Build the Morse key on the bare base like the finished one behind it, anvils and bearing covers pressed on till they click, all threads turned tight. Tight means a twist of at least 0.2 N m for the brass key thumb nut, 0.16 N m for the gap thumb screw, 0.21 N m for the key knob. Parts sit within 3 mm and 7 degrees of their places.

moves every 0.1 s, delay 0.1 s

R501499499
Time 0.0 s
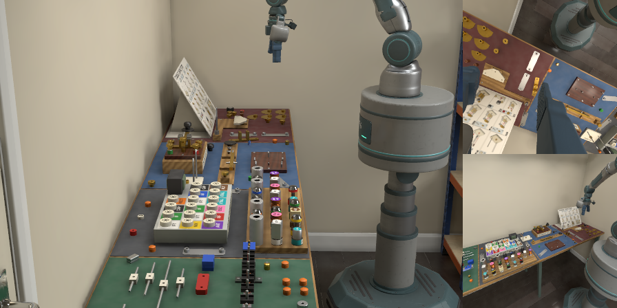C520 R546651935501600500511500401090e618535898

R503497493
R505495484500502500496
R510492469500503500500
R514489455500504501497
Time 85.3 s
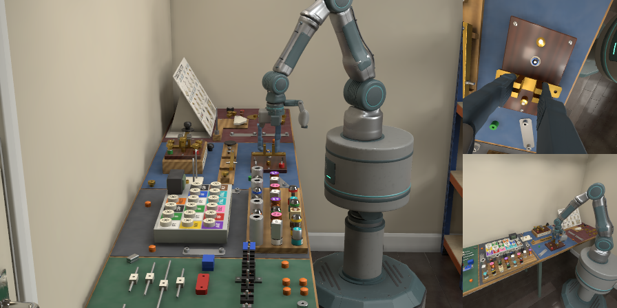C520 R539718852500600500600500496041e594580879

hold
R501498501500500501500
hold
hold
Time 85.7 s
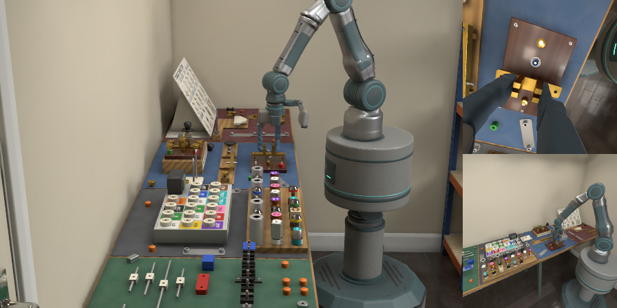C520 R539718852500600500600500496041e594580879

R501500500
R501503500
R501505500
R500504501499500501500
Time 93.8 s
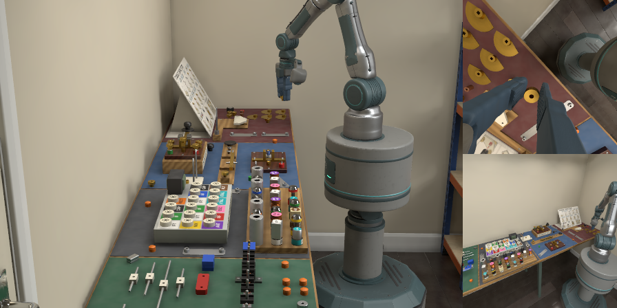C520 R560698979500600500545500411023e610577920

R497479443500502500500
R497494437499502500500
R497503435498502500500
R497505434498502500500
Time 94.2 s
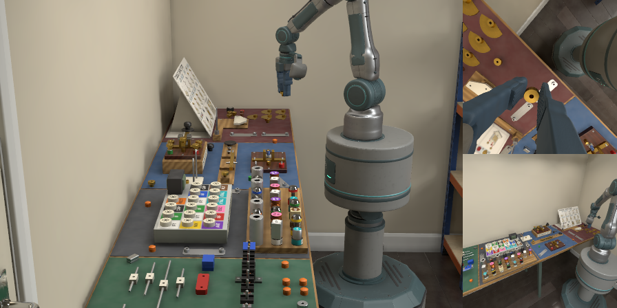C520 R558693958500600501543501410023e617573908

R497505433499502500500
R496505433499502501500
R496505433498503501500
R497505433498503500500
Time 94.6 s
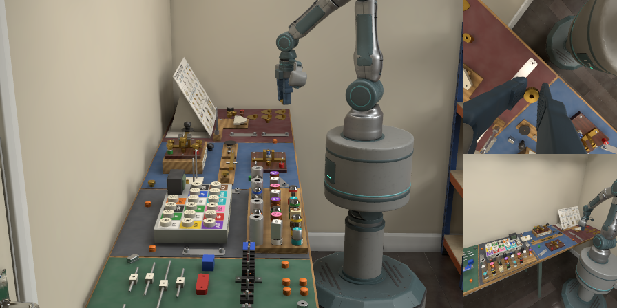C520 R556695927500600501539501408023e626572899

R497504434498502500500
R496504434498502501500
R497505434498502501500
R497505434498502500500
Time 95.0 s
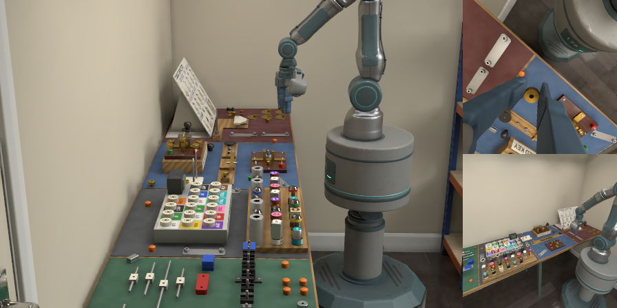C520 R554697900500600502536502407023e628572897

R497505433498503500500
R496505433498503500500
R496505434498502500500
R496507435498502500500
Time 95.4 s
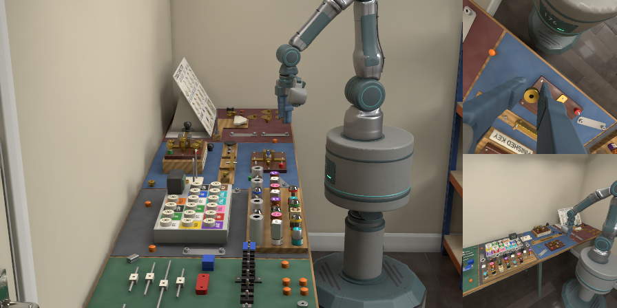C520 R552699873500600502533502405023e620573894

R497517439498502500500
R498528446498502500500
R498539462
R499543479
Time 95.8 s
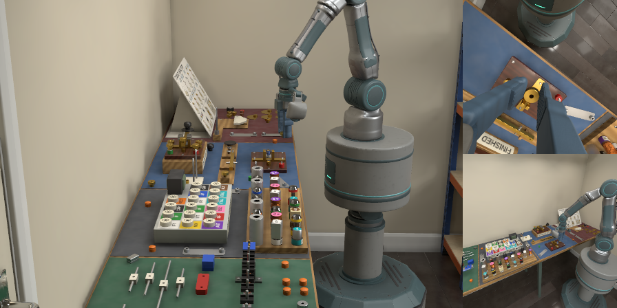C520 R550708852500600501530501405023e610575887

R500535492
R501523499
R501510501
R501503501
